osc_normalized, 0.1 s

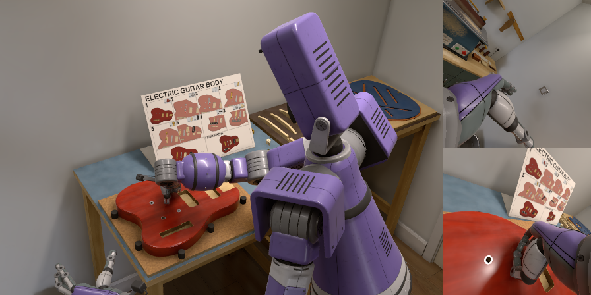R 558 -83 53, 1 1 -100, 35 -94 0, 6, tips 16 32 106, 18 61 108, 6 44 63, -10 43 56. L 430 432 309, 72 -69 0, -69 -71 12, 96, tips 15 12 123, 21 -106 124, 4 -106 125, -13 -107 122. Base. Camera -164 978 1181, 37 -73 -58, -88 -48 5

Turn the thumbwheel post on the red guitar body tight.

[0.000, 0.000, 0.000, 0.000, 0.000, 0.000, 1.00, 0.000, 0.000, 0.000, 0.000, 0.000, 0.000, 0.000, 0.000, 0.000, 0.000, 0.000, 0.000, 0.000, 0.000, 0.000, 0.000, 0.000, 0.000, -1.00, 0.000, 0.000, 0.000, 0.000, 0.000, 0.000, 0.000, 0.000, 0.000, 0.000, 0.000, 0.000, 0.000, 0.000, 0.000]
